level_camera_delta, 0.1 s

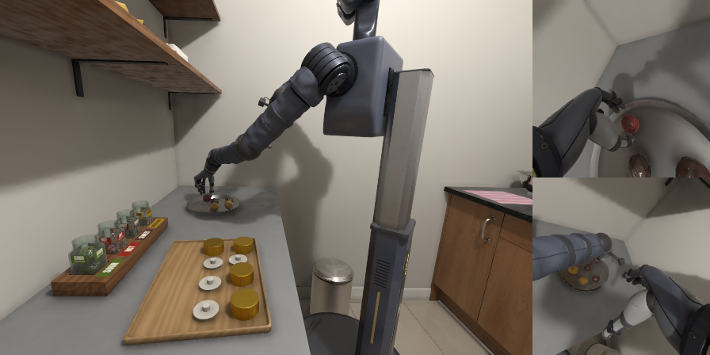R -31 90 1047, 0 100 0, -78 0 63, 96, tips 15 -12 123, 21 106 124, 4 106 125, -13 107 122, -28 104 102. L -290 343 1148, 0 100 1, 77 0 -64, 52, tips 15 -13 125, 24 -80 126, 6 -80 125, -10 -40 66, -21 -39 60. Base. Camera 395, 1 22 98, 100 -2 0

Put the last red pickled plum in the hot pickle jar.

R500500500 L500517501500500500491t500496500i500504499m500504500r500500499l500500500 B500500500
